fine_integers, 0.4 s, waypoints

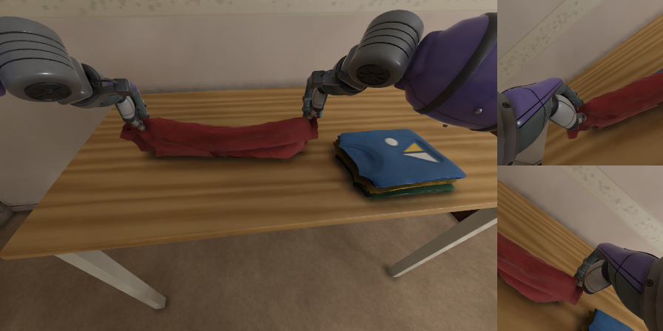R 613 -204 126, 17 0 -99, 99 1 17, 0, tips 15 48 121, 21 57 126, 3 54 124, -13 50 122. L 615 201 126, 17 0 -99, -99 0 -17, 0, tips 17 -43 122, 23 -59 126, 5 -58 125, -13 -53 122. Base. Head -6 45. Camera 207 -9 377, 70 -7 -71, -11 -99 0
61319,-20382,12589,21245,21457,1799,0,1497,4847,12071,2083,5676,12577,348,5391,12428,-1266,4972,12176,61500,20111,12621,-21317,21278,-1804,28,1716,-4335,12203,2290,-5915,12571,473,-5812,12496,-1253,-5275,12173,0,0,0,-1056,7855

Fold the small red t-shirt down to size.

61433,-20443,12693,21289,21473,1636,0,2092,7848,10150,1968,3106,11340,422,4451,11961,-1265,5120,12175,61563,20149,12732,-21322,21264,-1829,20,2113,-7613,10264,1908,-3346,11345,494,-4541,11882,-1240,-5325,12203,50,1,0,-1052,7855
